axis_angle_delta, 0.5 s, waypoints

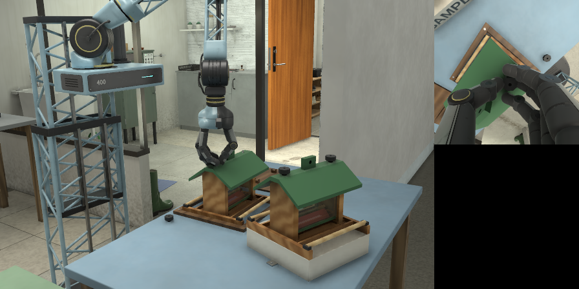R 553 102 200, -1 -1 -100, -72 -69 1, 21, tips 0 -17 174, 30 1 172, 0 27 180, -30 1 172. Base. Camera 1483 -933 609, -65 72 -25, 75 66 -3

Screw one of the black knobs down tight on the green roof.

position: 0.3 -0.3 -0.1; rotation: 0.02 -0.03 -1.00 21.4; gripper: 0.6; thumb: 0.0 2.5 -1.2; index: 0.0 0.0 0.0; middle: 0.0 -3.5 -1.3; ring: 0.0 -0.1 0.0
base: 0.0 0.0 0.0
